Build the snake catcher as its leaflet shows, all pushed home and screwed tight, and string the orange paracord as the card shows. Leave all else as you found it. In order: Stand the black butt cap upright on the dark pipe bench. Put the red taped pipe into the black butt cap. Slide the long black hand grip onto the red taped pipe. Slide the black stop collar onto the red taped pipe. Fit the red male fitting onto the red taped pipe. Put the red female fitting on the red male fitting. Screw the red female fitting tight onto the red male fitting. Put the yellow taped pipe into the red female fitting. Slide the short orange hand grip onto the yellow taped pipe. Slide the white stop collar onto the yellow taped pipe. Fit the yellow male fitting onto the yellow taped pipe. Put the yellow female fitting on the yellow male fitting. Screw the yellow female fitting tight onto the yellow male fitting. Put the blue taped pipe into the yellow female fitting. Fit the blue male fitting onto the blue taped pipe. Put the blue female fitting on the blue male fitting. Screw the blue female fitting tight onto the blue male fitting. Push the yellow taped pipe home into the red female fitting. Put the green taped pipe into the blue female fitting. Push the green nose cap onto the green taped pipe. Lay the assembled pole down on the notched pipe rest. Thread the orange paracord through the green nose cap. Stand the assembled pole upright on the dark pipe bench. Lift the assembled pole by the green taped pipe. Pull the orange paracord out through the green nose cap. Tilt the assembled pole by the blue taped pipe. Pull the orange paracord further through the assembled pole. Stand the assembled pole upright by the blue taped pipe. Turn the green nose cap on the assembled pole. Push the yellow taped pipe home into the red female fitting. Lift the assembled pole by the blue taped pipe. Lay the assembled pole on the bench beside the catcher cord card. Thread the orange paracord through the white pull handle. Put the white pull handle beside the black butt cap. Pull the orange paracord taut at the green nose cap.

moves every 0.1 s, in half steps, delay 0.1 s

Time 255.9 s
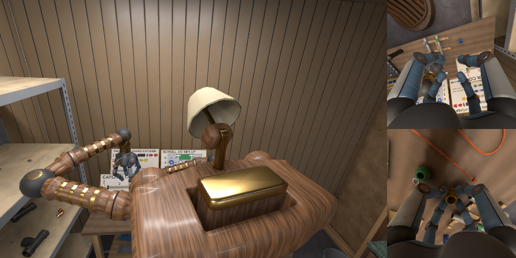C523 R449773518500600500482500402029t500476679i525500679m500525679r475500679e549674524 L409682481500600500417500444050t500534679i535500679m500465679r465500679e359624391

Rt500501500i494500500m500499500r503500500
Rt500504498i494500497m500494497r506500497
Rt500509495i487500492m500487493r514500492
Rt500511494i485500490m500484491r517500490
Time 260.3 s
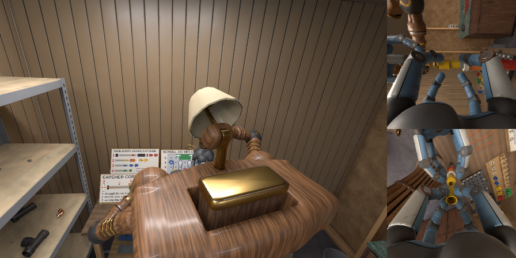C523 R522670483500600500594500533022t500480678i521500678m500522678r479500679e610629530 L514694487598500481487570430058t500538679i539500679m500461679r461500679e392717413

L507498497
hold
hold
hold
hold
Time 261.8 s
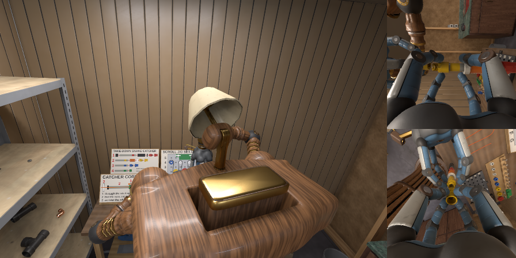C523 R520671484500600500594500533022t500480678i521500678m500522678r479500679e608630531 L516694486598500481487570430058t500538679i539500679m500461679r461500679e393718413

R492504501
R492504501
R494504501
R497506499
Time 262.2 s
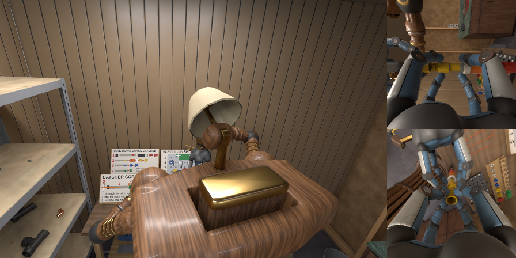C523 R518672485500600500594500533022t500480678i521500678m500522678r479500679e606631531 L516694486598500481487570430058t500538679i539500679m500461679r461500679e393718413

R501510497t500514492i481499489m501482490
R501510497
R501510497 L501498497
R501510497
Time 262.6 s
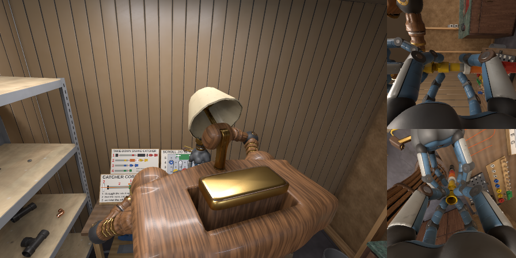C523 R518675485500600500594500533022t500480678i521500678m501522678r479500679e606632532 L516694486598500481487570430058t500538679i539500679m500461679r461500679e393718413

R501510497
R501508497
R501508497e506502499
R501508497e506502499
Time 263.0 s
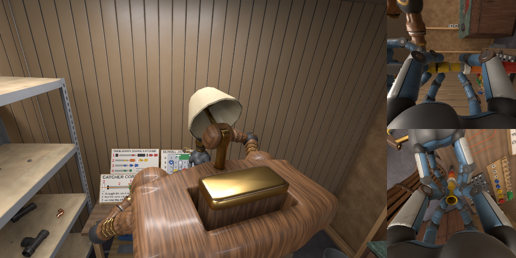C523 R518677485500600500594500533022t500480678i521499678m501522678r479500679e606634532 L516694486598500481487570430058t500538679i539500679m500461679r461500679e393718413

R501498497e498508501
hold
Ri481500490m499481490r521500488
hold
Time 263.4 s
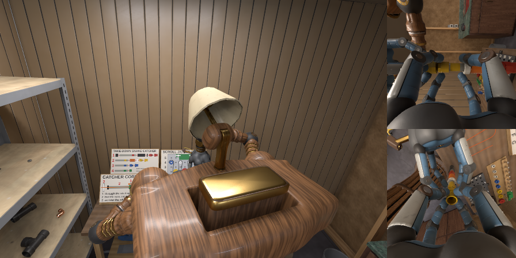C523 R518677485500600500594500533022t500480678i521499678m501522678r479500679e606634532 L516694486598500481487570430058t500538679i539500679m500461679r461500679e393718413

hold
hold
hold
R502500499 L500496496t500499500i498500500m500501500r502500500
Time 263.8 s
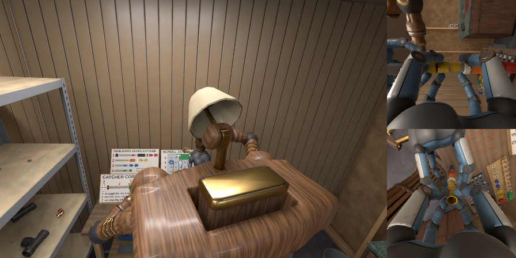C523 R518677485500600500594500533022t500480678i521500678m501522678r479500679e606634532 L516694486598500481487570430058t500538679i539500679m500461679r461500679e393718413

L499494492t500495500i494500500m500505500r506500500
L498494495
Lt500495500i494500500m500505500r506500500
Lt500495500i494500500m500505500r506500500
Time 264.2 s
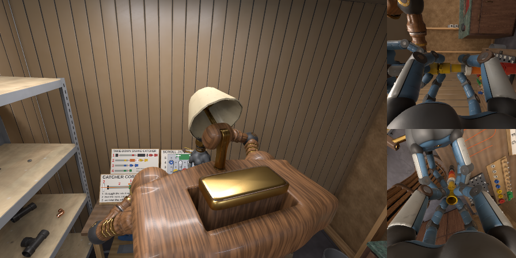C523 R518677485500600500594500533022t500480678i521500678m501522678r479500679e606634532 L516693485598500482487570430050t500534679i534500679m500465679r466500679e392718413

Li494500500m500506500r506500500
Lt500495500i499500499m500501499r506500499
Lt500495500m500500499r506500499
Ri480501489m498481490r521499488 Lr501500499
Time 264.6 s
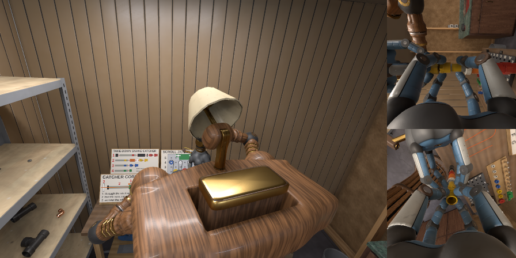C523 R518677485500600500594500533022t500480678i521500678m501522678r479500679e606634532 L516693486598500481487570430043t500529679i531500680m500467680r471500680e392718413

Lt500495500
Lt500498500
Lt500497499i494500498m500507498r508500497
R501500497500508500500 Lt500495496i489500495m500512495r514500494
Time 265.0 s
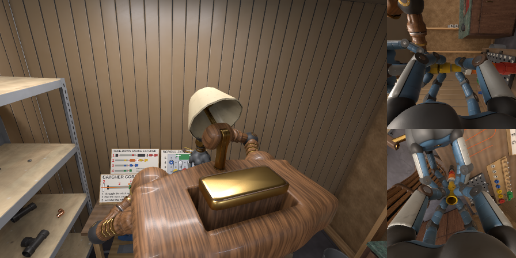C523 R518677485500600500594500533022t500480678i521500678m500522678r479500679e606634532 L516693486598500481487570430040t500525679i532500679m500466679r471500679e393718413

R501500497500544500500 L501502497t500494496
R501500497501580502500e518462492 L501504497i491499496r511501495
R503500497501596502500 Li494498498m502507497r510503496
R504500498500600500500e518452487 Lt500495498i493497498m502508497r511504496
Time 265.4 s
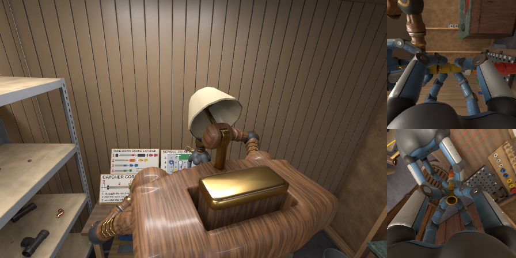C523 R518677485500600500600500501022t500480678i521500678m500522678r479500679e608629531 L516694485598500481487570430034t500523677i528501677m498470678r475498678e393718413

R502500499500600500500 Lt500494497i491497496m502510496r512504494
R502500499500600500500e518450486 Lt500493496i489497495m502512495r514504493
R501500497501600502500 Lr514505493
R501500497501600502500e517450484 Lt500493497m503511495
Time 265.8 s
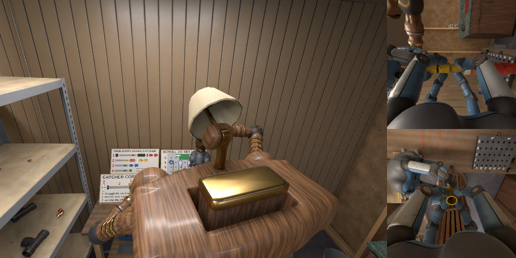C523 R518677485500600501565500424022t500480678i521500678m500522678r479500679e612615527 L516694485598500481487570430033t500523677i528501677m498470678r476498678e393718413

R503500497498600501500e515448480
R503500497498600501500
R502500499500598500500e512446477 Lr513506493
R502500499500598500500
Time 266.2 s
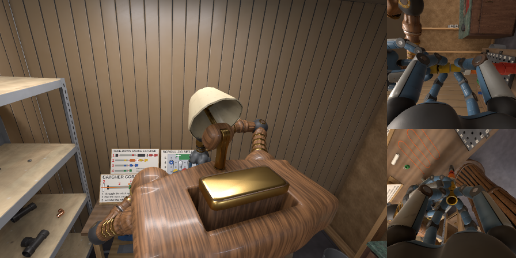C523 R518677485500600500503500400022t500480678i521500678m500522678r479500679e614606524 L516694485598500481487570430033t500523677i528501677m499470677r476498678e393718413

R501500497501600502500e507442473
R501500497501600502500e506440469 Li490496495r513507493
R503502497498596501500e503444468
R503500497498588501500
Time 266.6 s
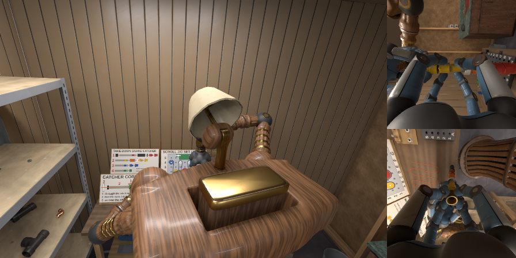C523 R518677485500600501433501426022t500480678i521500678m500522678r479500679e615591517 L516694485598500481487570430033t500523677i528501677m499470677r476498678e393718413

R501502497500582500500 Lm504511495r513508493
R501502497501556502500e499488494
R501500497499522503500
Li490495495r513509493
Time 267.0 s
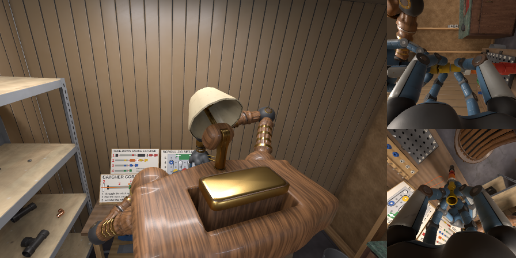C523 R518677485500600501403500476022t500480678i521500678m500522678r479500679e616583512 L516694485598500481487570430033t500523677i528501677m499471677r476498678e393718413

hold
R501498497500500500500
hold
hold
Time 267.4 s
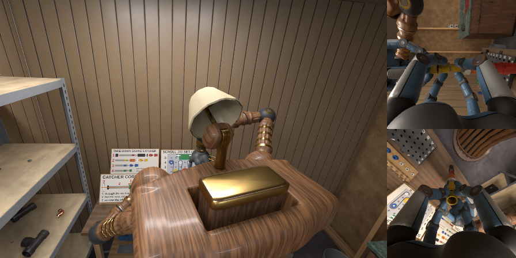C523 R518677485500600500402500478022t500480678i521500678m500522678r479500679e616583512 L516694485598500481487570430033t500523678i528501677m499470677r476498678e393718413

hold
Li490494496m505511495r513509493
R501500497t500507496i490500495m500490495r511500494
R501502497500498500500t500501500i499500500m500499500r501500500e498520514
R501502497500486500500t500499500i501500500m500501500r499500500e499552531
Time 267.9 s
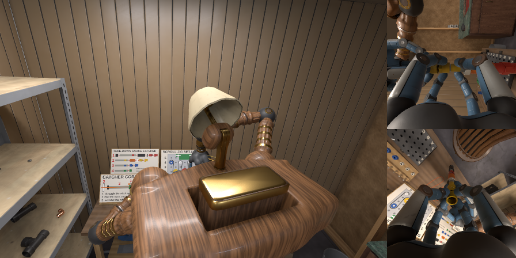C523 R518677485500600500403500478023t500480678i521500678m500522678r479500679e616583512 L516694485598500481487570430033t500523678i528501677m499470677r476499678e393718413

R501502497500464500500t500498500i502500500m500502500r499500500
R502502499500448500500t500498499i502500499m500502499r498500499 Lt499494497i491493496m505509496r512509494
R501500497502444499500t500497500i503500500m500503500r498501500 Lt499493496i489493495m505510495r513509493
R500500496502434499500t500494500i506500500m500506500r494501500 Lt499493496
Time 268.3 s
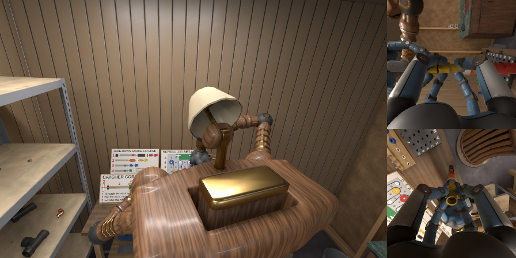C523 R518677485499600500413499450028t500477678i524501678m500525678r476499679e616594518 L516694486598500481487570430033t500523678i528501678m499470677r476499678e393718413

R500500496501416497500i505500500m500504500e490552526 Lt499493496
R499500498502404499500m500502500r496500500e489554525 Lt499493496
R499498498500400500500 L501500497
R501500497499402498500e488556523
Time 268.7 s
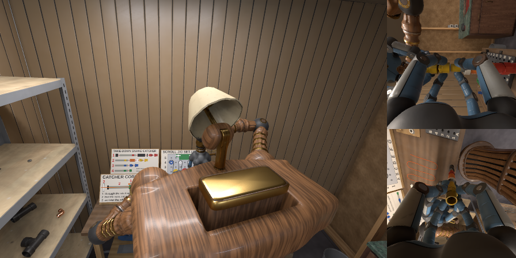C523 R518677485499600500462500407038t500472678i529501678m500529678r471500679e615604523 L516694485598500481487570430033t500523677i528501678m499470677r476499678e393718413

R501500497502408499500e491528510
R501500497502414499500e493524510
R500498496502416499500
R501498497500412500500e489552516
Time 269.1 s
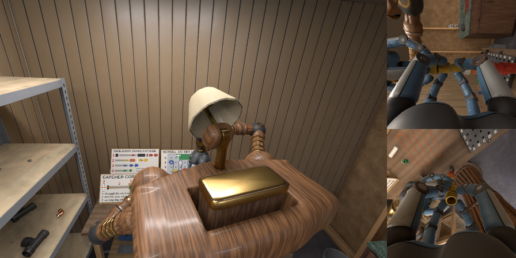C523 R518677485500600500531500405038t500472678i529501678m500529679r471500679e613613526 L516694485598500481487570430033t500523677i528501678m499470677r476499678e393718412

R502500499500406500500e488550512 Lt499494497i491493496m506509496r512509494
R502500499502404499500 Lt499493497i489493495m506510496r513509494
R501500497502404499500e482552513 Lt499493497
R500500496500404500500 Lt499493496
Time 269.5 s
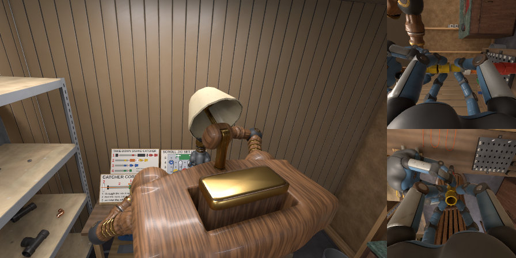C523 R518677485500600500586501450038t500472678i529501678m500529679r471500679e610624530 L516694486598500481487570430033t500523677i528501678m499470677r475498678e393718412

R500500496500404500500e482550508 Lt499493496r513509493
R501500497502420499500
R501500497502448499500
R501498497500466500500
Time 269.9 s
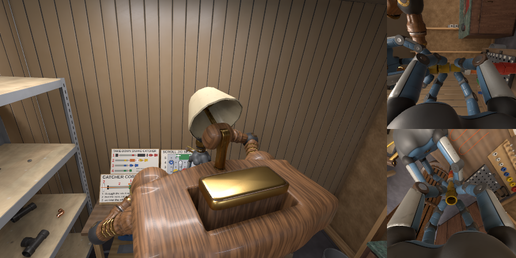C523 R518677485500600501599500512038t500472678i529501678m500529679r471500679e606635532 L516694485598500482487570430033t500523677i528501678m499470678r476498678e393718412

R501498497500472500500e498510501
R501500497500474500500
R501500497500474500500
R501498497500472500500e484540503
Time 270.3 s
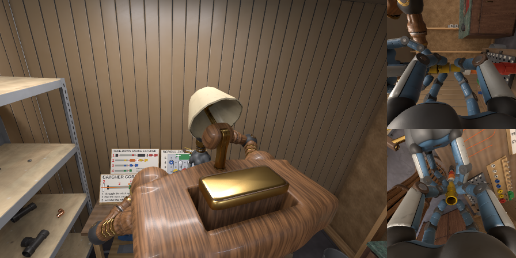C523 R518678485499600500594500534038t500472678i529501678m500529679r471500679e605638532 L516694485598500482487570430033t500523677i528501678m499470678r476498678e393718412

R501498497502472499500e461584506
R502500499502480499500e460582503
hold
hold
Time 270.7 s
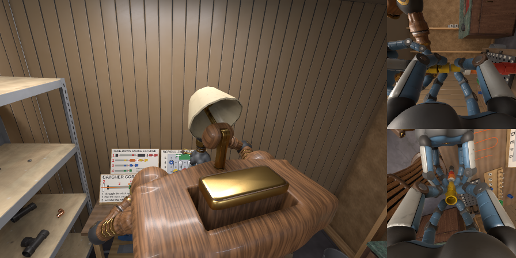C523 R518677485499600500587501550038t500472678i529501678m500529679r471500679e599651533 L516694486598500482487570430033t500523677i528500678m499470678r476498678e393718412

hold
hold
Rr501500500 Lt499493497i489492495
Rt500504501i496499501m500496501r505500500
hold
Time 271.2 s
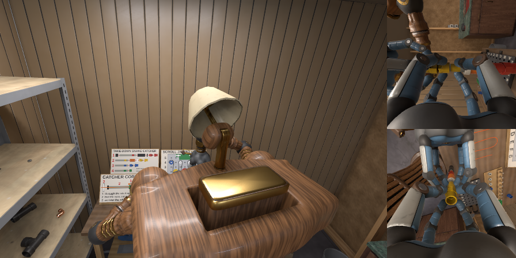C523 R518677485500600501587500550038t500472678i529501678m500529679r471500679e598651533 L516694485598500482487570430033t500523677i528500678m499470678r476498678e393718412

Rt500505500i495500500m500495500r506500500
Rt500506500i494500500m500494500r506500500
Rt500506500i494500500m500494500r506500500
R501498497t500500499i494500500m500494500r501500500
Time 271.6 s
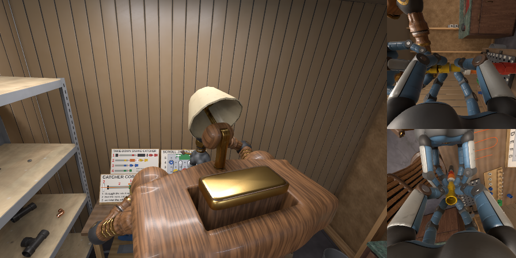C523 R518677485500600501587500550028t500477679i524500679m500524679r477500679e598651533 L516694485598500482487570430033t500523677i528500678m499470678r476498678e393718412

Rt500503498i496500498m500496498r505500498
Rt500509495i489500493m500488493r513500493
Rt500513494i484500490m500484490r518500490
Ri485500492r517500491
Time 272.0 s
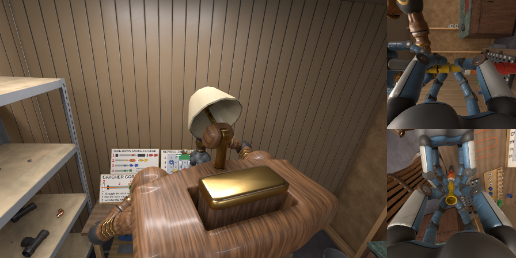C523 R518677485500600501587500550023t500479679i521500679m500521679r479500679e598651533 L516694485598500482487570430033t500523677i528500678m499470678r476498678e393718412

Rm500485492r516499492
hold
Lt499493496m507511495
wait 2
R501500497500542500500
R501500497500584500500
R501498497500596500500i484500491m500484491r517499491e522460499
R501498497500596500500t500513493i482500490m500482490r519499489
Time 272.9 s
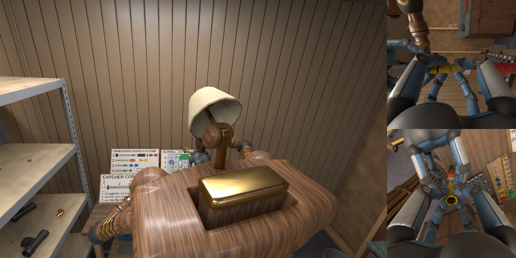C523 R518677485500600501598500520023t500479679i521500679m500521679r479500679e600648533 L516694485598500481487570430033t500523677i528500678m499470678r476498678e393718412

R502498499501596502500t500515492i480500488m500479488r521499487e527460497
R502498499501596502500
R501500497498596501500r521499488e524460494
R499498498498596501500 Lt499493497
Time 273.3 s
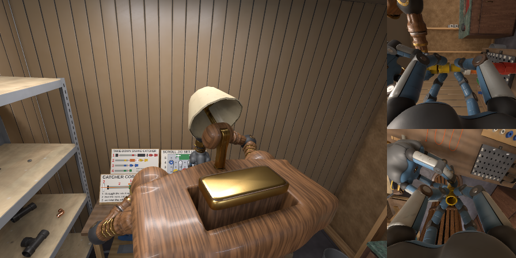C523 R518678485500600501586500448022t500479679i521500678m500521679r479500679e604638532 L516694486598500481487570430033t500523677i528500678m499470678r476498678e393718412

R499498498500596500500 Lt499493497
R502498499501598502500e519454489 Lt499493497
R502498499501598502500 Lt499493496
R501498497500596500500e517454490 Lt499493496
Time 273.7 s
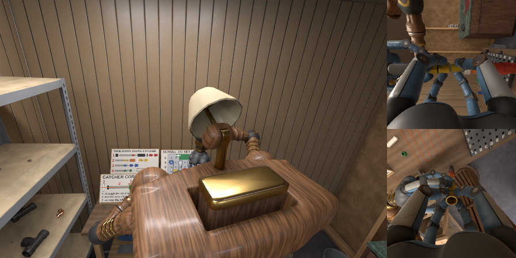C523 R518678485500600501518501402022t500479679i521500678m500521679r479500679e609625530 L516694486598500481487570430033t500523677i528500678m499470678r476498678e393718412

R501498497500596500500 Lt499493496
R502498499501596502500e519452485 Lt499493497
R502498499499598503500 Lt499493497m508511495
R501500497498600501500e516448482 Lt499493497
